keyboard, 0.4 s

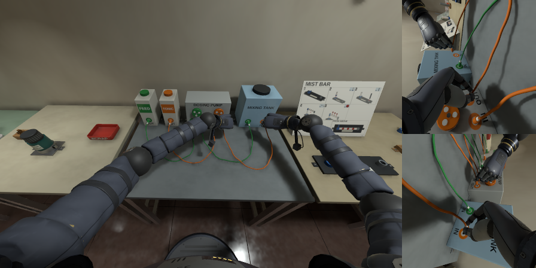R 360 509 539, 16 71 69, -97 0 22, 0, tips 15 38 125, 16 57 126, 6 43 68, -10 41 60, -22 41 54. L 128 531 559, -2 72 69, -100 0 -3, 0, tips 15 -38 124, 16 -56 126, 7 -45 65, -10 -42 58, -22 -41 53. Base. Head 0 47. Camera 588, 0 73 68, 100 0 0

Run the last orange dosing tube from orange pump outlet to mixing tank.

L> w4 i1
